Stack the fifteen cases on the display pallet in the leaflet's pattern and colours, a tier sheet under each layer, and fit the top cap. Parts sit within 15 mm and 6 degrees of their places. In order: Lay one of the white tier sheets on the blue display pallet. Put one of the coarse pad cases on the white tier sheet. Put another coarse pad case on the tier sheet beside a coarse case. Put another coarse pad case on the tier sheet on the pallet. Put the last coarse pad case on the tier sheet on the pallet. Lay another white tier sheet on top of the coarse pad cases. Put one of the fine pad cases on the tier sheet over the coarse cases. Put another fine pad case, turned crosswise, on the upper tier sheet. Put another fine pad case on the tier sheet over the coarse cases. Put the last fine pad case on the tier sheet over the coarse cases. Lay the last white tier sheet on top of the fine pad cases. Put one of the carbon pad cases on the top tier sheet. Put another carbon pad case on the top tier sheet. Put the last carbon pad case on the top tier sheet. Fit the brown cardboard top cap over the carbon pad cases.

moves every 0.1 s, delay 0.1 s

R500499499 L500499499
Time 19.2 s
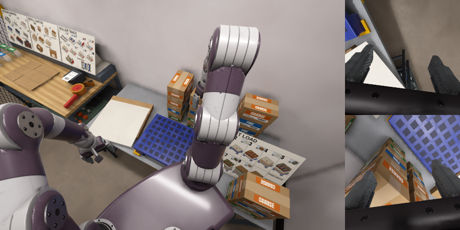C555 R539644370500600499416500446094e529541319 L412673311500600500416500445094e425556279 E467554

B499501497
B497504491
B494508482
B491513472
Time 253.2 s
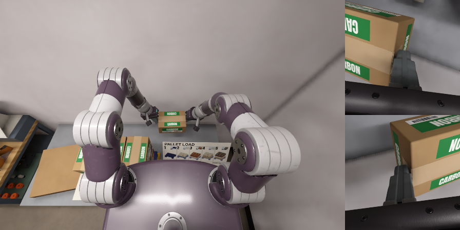C558 R517694362464590523407466487000e542584307 L471694360534594503406534495000e450576327 E500558

R457462484500498504500 L468462485
R457462484500499504500 L468462485499501498500
R457461485499499504500 L469462485
R458461485 L469462485
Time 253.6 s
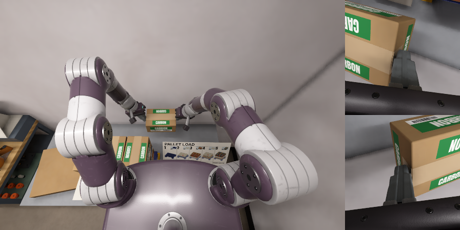C558 R502678356463590524407465487000e535571299 L455678355534594502406535496000e441562318 E500558

R458461485499499503500 L469462485499501499500
R457461485 L469463484499501500500
R455463484499499502500 L468465484499501500500
R453467483499500501500 L466470483499501500500
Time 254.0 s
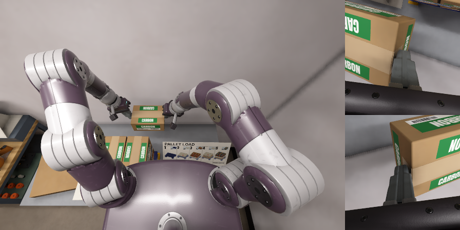C558 R486662349463590524407465487000e529558294 L439662349533595502406533497000e435552307 E500558

R449478482499500501500 L462480482499500501500
R446488481499500500500e485496500 L459490481499501502500e482492490
R444493480499500499500 L457496480499501503500
R443494479500501498500 L457499479500501504500
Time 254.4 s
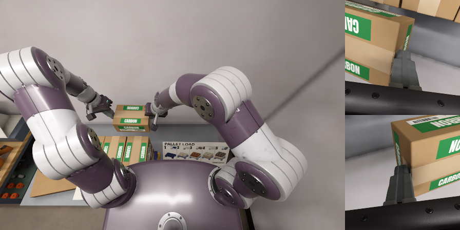C558 R467656342466591524406468489000e517554293 L420655342528596501404528498000e427549301 E500558

R443496478500501498500 L457500479500501505500
R443496477500501499500 L458498479500500505500
R444496477500501498500 L458498479500500505500
R445496478500501498500 L459499480499501505500
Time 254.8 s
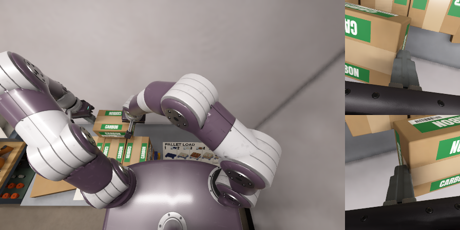C558 R446656334476594525403477493000e503559290 L398655334518598501402518498000e421549296 E500558

R448497480499501498500 L462500481499501505500
R453498483500500499500 L467501483499500505500
R464498487500499501500 L477501487500500503500
R475497491500499502500 L488501490500500501500
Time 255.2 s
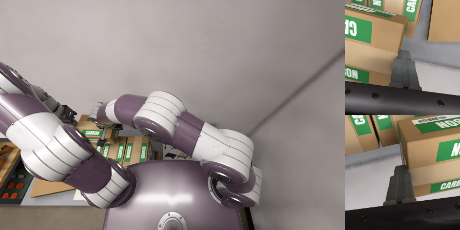C558 R428656326485595526401485496000e491567287 L380655327507600500400507499000e416551294 E500558

R485496495 L498500494
L505499497499500498500
hold
hold
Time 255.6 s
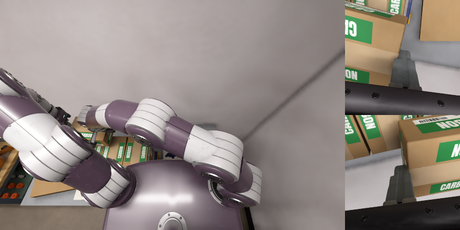C558 R424656325485596525401486496000e489569287 L376655326505600500400505500000e415551293 E500558

L507501497
B499500500
B493500500
B481500500
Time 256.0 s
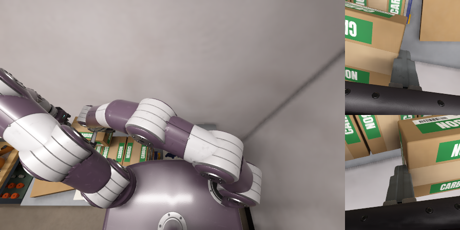C558 R424656324485596525401486496000e489569286 L376655325505600500400505500000e415551292 E500558

B468500500
B456500500
B447500500
B441500500
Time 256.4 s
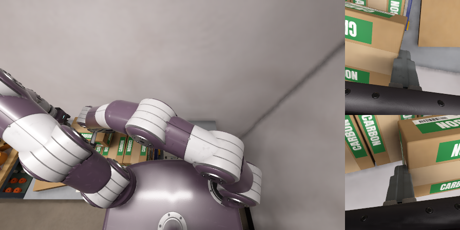C558 R424656323485596525401486496000e489568281 L376655324505600500400505500000e415551288 E500558

R495497500 B438500501
B439500501
B444501500
B451501500
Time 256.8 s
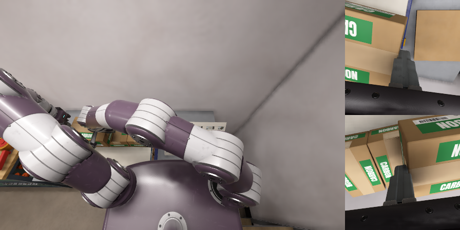C558 R424656325485596526401486496000e489569285 L376655326505600500400505499000e414551292 E500558

B460500500
B473500500
R496497504 B487500500
hold
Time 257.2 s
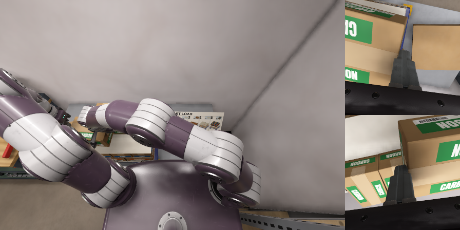C558 R424656326485595526401486496000e489569290 L376655326505600501400505499000e415551296 E500558

hold
hold
hold
hold
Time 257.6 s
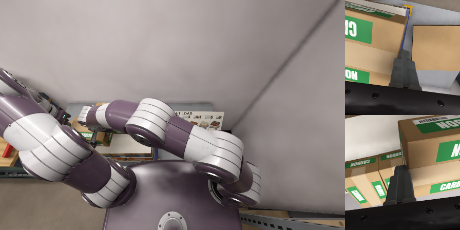C558 R424657324485596525401486496000e489569286 L376655325505600500400505500000e415551292 E500558

hold
hold
hold
hold
